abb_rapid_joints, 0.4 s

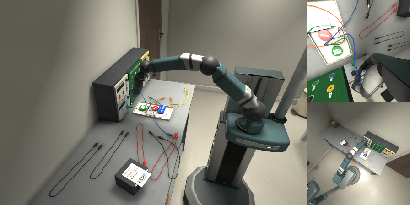R joints 94 45 62 45 -119, -34 -724 180, -57 -59 -57, 70 1 -71, 3, tips 18 34 106, 18 58 108, 7 45 62. Torso joints 620. Base. Camera 968 -269 857, -78 -24 -58, -30 95 0
MoveAbsJ [94.5,45.3,61.7,45.4,-119.3], vmax, fine, tool0;
g_MoveTo 2.7;
Set_thumb [17.6,33.9,106.1];
Set_index [18.3,58.1,108.0];
Set_middle [6.6,45.1,62.4];
Set_torso [619.9];
Set_base [0.0,0.0,0.0];

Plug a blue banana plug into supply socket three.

MoveAbsJ [94.4,46.0,60.7,45.4,-119.2], vmax, fine, tool0;
g_MoveTo 0.0;
Set_thumb [18.0,38.2,104.2];
Set_index [19.3,53.2,105.1];
